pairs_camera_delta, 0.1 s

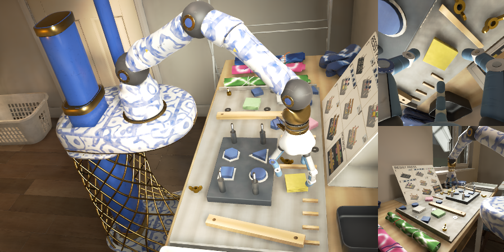R 299 125 1055, 17 80 58, 98 -8 -18, 81, tips 0 -49 147, 42 24 147, -42 24 147. Base. Camera 830, -18 -79 -58

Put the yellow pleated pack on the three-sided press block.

position x=+2 y=+5 z=+5 rotation rx=-0.1 ry=-0.4 rz=-0.3 grip=+1 thumb thumb_x=+0 thumb_y=+0 thumb_z=+0 index index_x=+1 index_y=+1 index_z=+0 middle middle_x=-1 middle_y=+1 middle_z=+0 | base forward=+0 left=+0 turn_left=+0.0
